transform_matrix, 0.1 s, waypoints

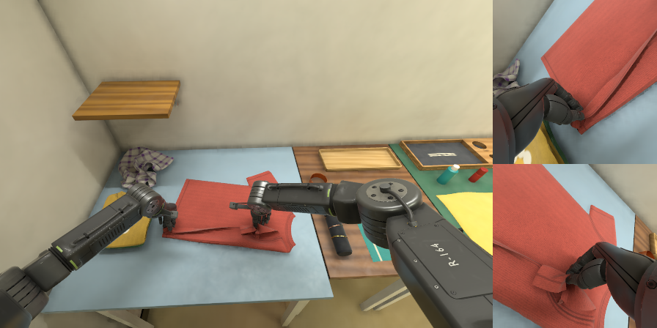R 515 11 27, -34 1 -94, 94 -3 -34, 0, tips 13 33 105, 19 43 106, 3 40 106, -11 38 102, -24 40 92. L 476 294 28, -34 1 -94, -94 3 34, 0, tips 13 -32 106, 17 -43 106, 4 -42 106, -10 -38 103, -23 -40 92. Base. Camera 135 9 708, 69 6 -72, 9 -100 0
right matrix: 0.031 0.941 -0.338 0.515 1.000 -0.029 0.012 0.011 0.002 -0.338 -0.941 0.027; gripper: 0.000; thumb: 0.013 0.033 0.105; index: 0.019 0.043 0.106; middle: 0.003 0.040 0.106; ring: -0.011 0.038 0.102; little: -0.024 0.040 0.092
left matrix: -0.035 -0.941 -0.337 0.476 -0.999 0.033 0.011 0.294 0.001 0.337 -0.942 0.028; gripper: 0.000; thumb: 0.013 -0.032 0.106; index: 0.017 -0.043 0.106; middle: 0.004 -0.042 0.106; ring: -0.010 -0.038 0.103; little: -0.023 -0.040 0.092
base: 0.000 0.000 0.000

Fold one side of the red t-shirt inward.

right matrix: 0.031 0.941 -0.338 0.515 1.000 -0.029 0.012 0.011 0.001 -0.338 -0.941 0.027; thumb: 0.019 0.074 0.077; index: 0.014 0.018 0.091; middle: 0.005 0.027 0.097
left matrix: -0.035 -0.944 -0.329 0.477 -0.999 0.034 0.009 0.295 0.002 0.329 -0.944 0.027; gripper: 0.001; thumb: 0.019 -0.076 0.077; index: 0.015 -0.019 0.093; middle: 0.004 -0.030 0.098; ring: -0.010 -0.039 0.103
